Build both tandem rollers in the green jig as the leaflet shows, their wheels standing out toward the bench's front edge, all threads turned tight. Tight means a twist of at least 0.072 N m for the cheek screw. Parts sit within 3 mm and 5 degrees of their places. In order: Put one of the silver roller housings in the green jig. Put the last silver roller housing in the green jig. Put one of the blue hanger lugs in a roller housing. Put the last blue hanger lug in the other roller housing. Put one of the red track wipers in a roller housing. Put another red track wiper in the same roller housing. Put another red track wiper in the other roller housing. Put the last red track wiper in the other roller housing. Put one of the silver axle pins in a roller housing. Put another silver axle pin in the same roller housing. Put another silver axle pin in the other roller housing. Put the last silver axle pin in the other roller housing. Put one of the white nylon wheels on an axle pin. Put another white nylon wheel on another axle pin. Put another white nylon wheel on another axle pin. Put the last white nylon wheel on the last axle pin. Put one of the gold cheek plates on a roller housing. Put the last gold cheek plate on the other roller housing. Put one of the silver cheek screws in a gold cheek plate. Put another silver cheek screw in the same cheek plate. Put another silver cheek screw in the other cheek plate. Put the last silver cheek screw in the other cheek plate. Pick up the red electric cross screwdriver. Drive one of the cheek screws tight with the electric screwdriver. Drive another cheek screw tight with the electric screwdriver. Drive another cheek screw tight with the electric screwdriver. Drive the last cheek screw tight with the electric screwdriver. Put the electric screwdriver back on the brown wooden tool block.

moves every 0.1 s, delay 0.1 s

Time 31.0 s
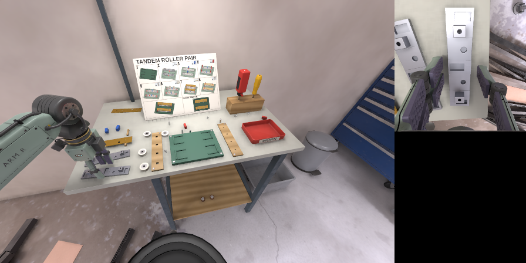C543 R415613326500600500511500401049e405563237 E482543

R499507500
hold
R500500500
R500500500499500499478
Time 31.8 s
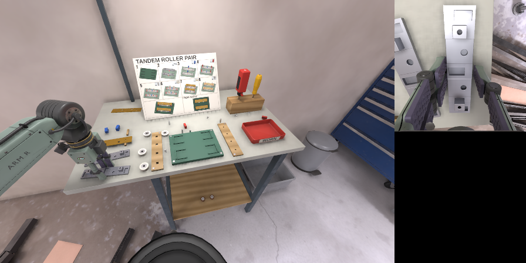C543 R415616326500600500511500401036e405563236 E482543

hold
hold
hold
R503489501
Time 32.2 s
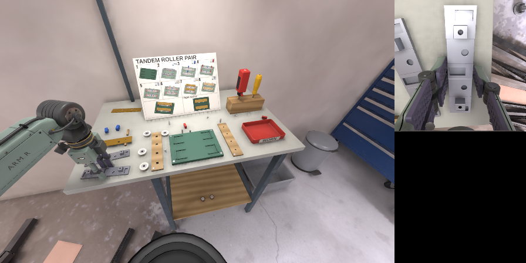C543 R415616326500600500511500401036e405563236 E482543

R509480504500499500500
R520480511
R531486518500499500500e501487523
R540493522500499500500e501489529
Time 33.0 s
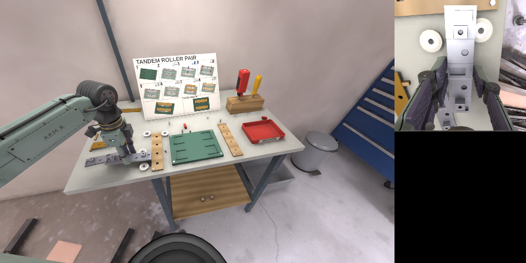C543 R440609339499600499514500401036e407555258 E482543

R548497526501498499500e511491542
R548498526e513493543
R547498525500498500500e516494544
R547497525e519493543
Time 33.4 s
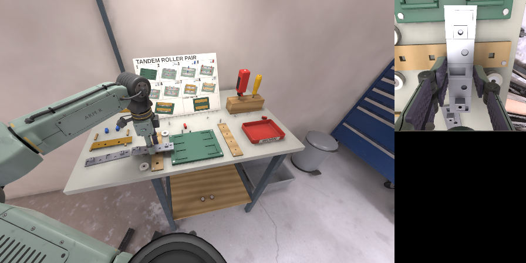C543 R458608349500600500517500401036e411553272 E482543

R547497526501499499500e521495542
R548497526501499499500e524495542
R546498525500498500500e526495540
R542499523e526497536
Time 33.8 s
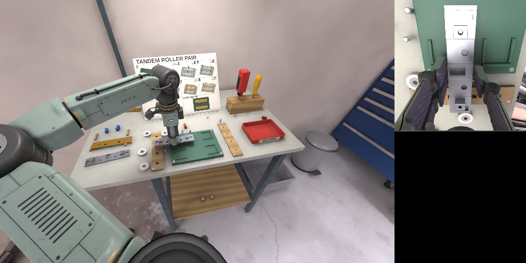C543 R478607360500600500519499402036e420550290 E482543

R536501519501499500500e523499529
R524504513e515500518
R513507507
R504506503
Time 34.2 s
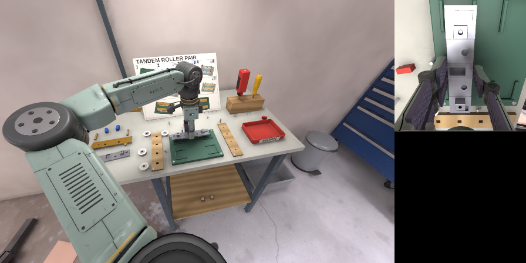C543 R494608368500600500521500402036e431550304 E482543

hold
R500499500500499500500
hold
hold
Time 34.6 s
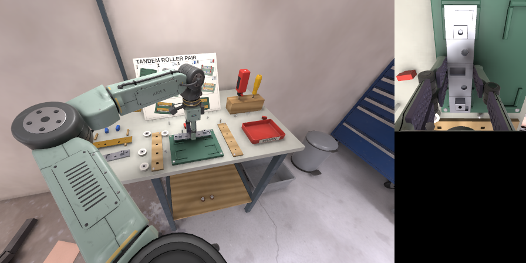C543 R494610368500600500522500402036e431550304 E482543

R500500499500501500500
hold
R500503500
R500506500
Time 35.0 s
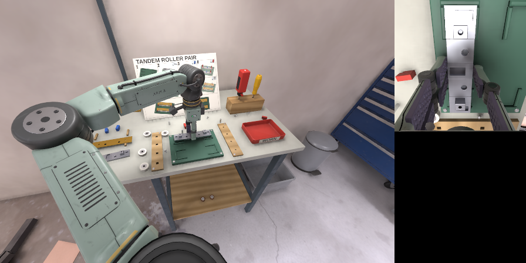C543 R494610368500600500521500402036e431550304 E482543

R500507500
R500507500500500500510
R500505500500500500508
hold
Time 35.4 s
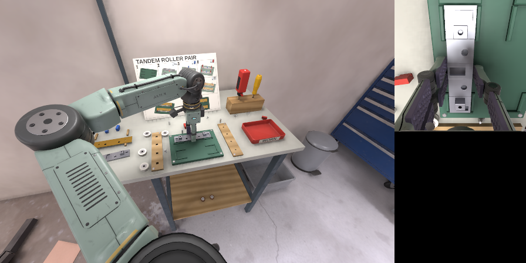C543 R494613368500600500521500402043e430552305 E482543

hold
hold
hold
R495489498
R488480496
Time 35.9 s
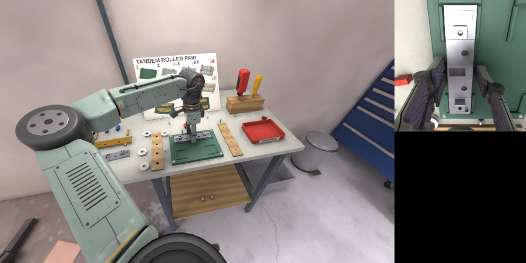C543 R494613368500600500521500402044e430552305 E482543

R474482492500499500500e487491480
R462491488e481495473
R451496486499498500500e476499466
R449498485500498500505e476503464
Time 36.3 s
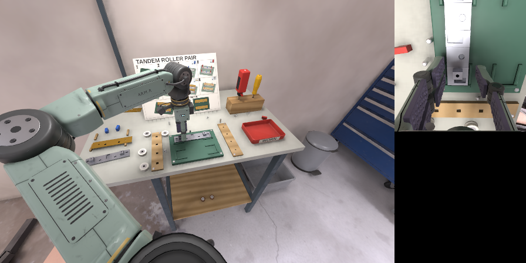C543 R482607364500600500522500402044e425550297 E482543

R448499484500498500500e477504463
R446499483500498500500e480504463
R446498483499498500500e483504464
R447499484499498500500e486505467
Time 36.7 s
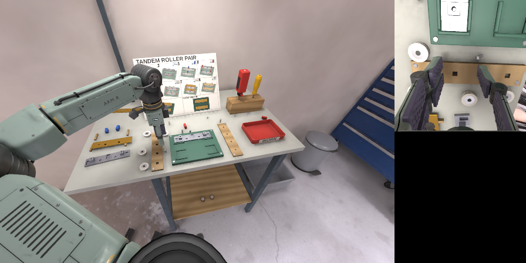C543 R459606358501600500525500403049e415551281 E482543

R447499484500498501500e487505466
R447499484500498501500e489505468
R448499484e492504472
R447499484499498500500e494503474
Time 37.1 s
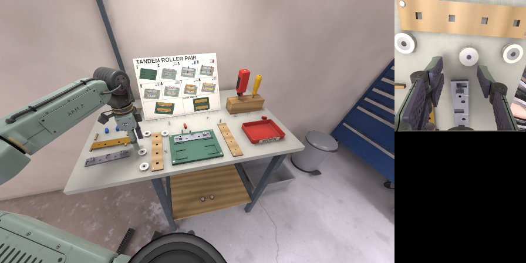C543 R434606350500600500527500404049e409554264 E482543

R448499484500498500500e495504475
R450500484500498501500e496504479
R458505487500498501500e496507484
R471509492e497507490
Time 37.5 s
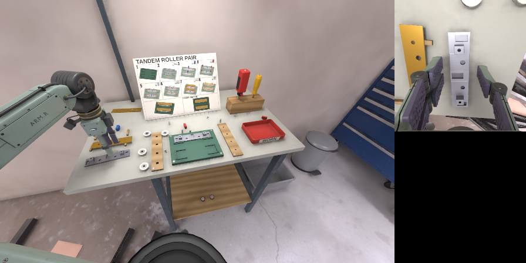C543 R415606344501600500530500405049e407555256 E482543

R485508496
hold
hold
hold
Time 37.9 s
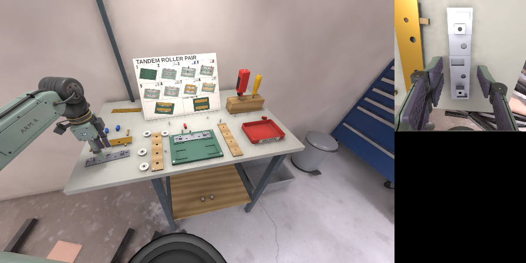C543 R409608343500600500531500405049e406558253 E482543

R501506500
R501512500
R501514500500499500500
R501513500
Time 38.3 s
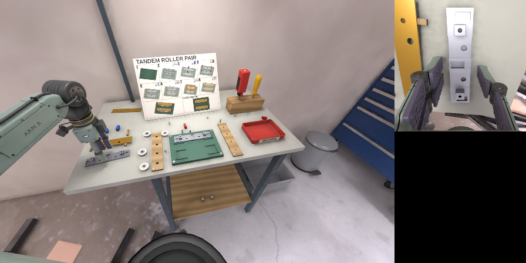C543 R410611343500600500531500405049e406559253 E482543

R500513500
R499512500
R500507500
hold
